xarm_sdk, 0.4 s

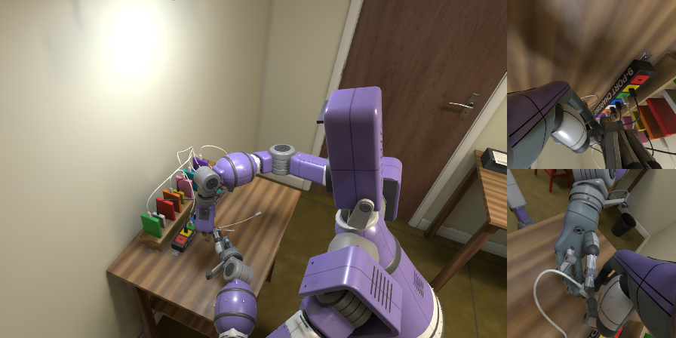R 522 -27 120, 9 -31 -95, -28 90 -32, 3, tips 17 35 106, 18 61 107, 7 45 63, -10 43 56. L 500 -25 127, 74 -64 23, -1 33 94, 2, tips 16 -37 124, 20 -54 125, 5 -53 125, -10 -41 60. Base. Camera 179 590 1049, 24 -71 -66, -92 -38 8
right.set_servo_cartesian([521.8, -27.1, 120.4, -161.1, -0.1, -162.8])
right.set_gripper_position(30)
right.move_thumb(17.0, 34.9, 105.8)
right.move_index(18.0, 61.5, 107.2)
right.move_middle(6.7, 45.0, 62.8)
right.move_ring(-9.9, 43.1, 55.7)
left.set_servo_cartesian([499.9, -24.9, 127.4, 76.4, 13.6, 46.0])
left.set_gripper_position(14)
left.move_thumb(15.7, -36.9, 123.6)
left.move_index(20.4, -54.4, 125.2)
left.move_middle(4.7, -52.5, 124.8)
left.move_ring(-10.0, -40.6, 59.9)
base.move(0.0, 0.0, 0.0)

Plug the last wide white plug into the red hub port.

right.set_servo_cartesian([521.6, -26.8, 120.6, -161.2, -0.1, -162.8])
right.set_gripper_position(0)
right.move_thumb(18.5, 45.4, 100.1)
right.move_index(20.2, 49.7, 100.3)
right.move_middle(6.7, 44.9, 62.8)
right.move_ring(-9.9, 43.2, 55.8)
left.set_servo_cartesian([499.9, -24.9, 127.1, 76.4, 13.6, 46.0])
left.set_gripper_position(0)
left.move_thumb(19.4, -68.9, 107.0)
left.move_index(19.3, -36.7, 117.1)
left.move_middle(5.1, -37.1, 116.0)
left.move_ring(-10.0, -41.6, 56.4)
